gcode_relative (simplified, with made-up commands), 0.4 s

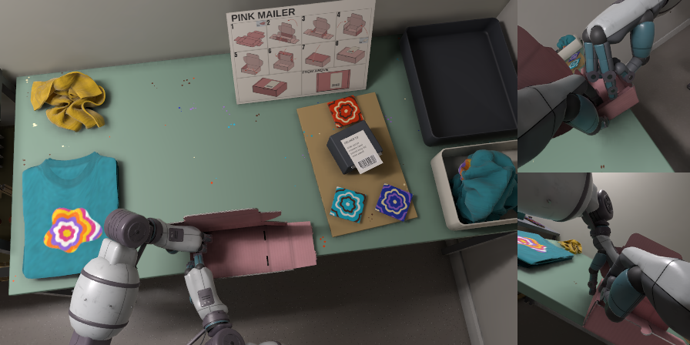R 702 132 858, 56 16 -81, 82 7 58, 0, tips 30 55 100, 25 62 154, 8 54 93. L 762 145 815, -1 -1 -100, 7 100 -1, 6, tips 22 -52 152, 30 -79 154, 6 -78 152. Base. Camera 557 -27 2106, 30 -4 -95, -13 -99 0

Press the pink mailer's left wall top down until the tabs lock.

T1 G91 G1 X-0.5 Y0.1 Z3.5
T1 M100 (index) 0.1 0.7 -0.2
T2 G91 G1 X0.2 Y-1.0 Z0.5 A0.0 B0.0 C0.0 S6.8
T2 M100 (thumb) -0.1 3.2 0.6
T2 M100 (index) 0.0 -4.3 0.8
T2 M100 (middle) -0.1 -2.7 0.6
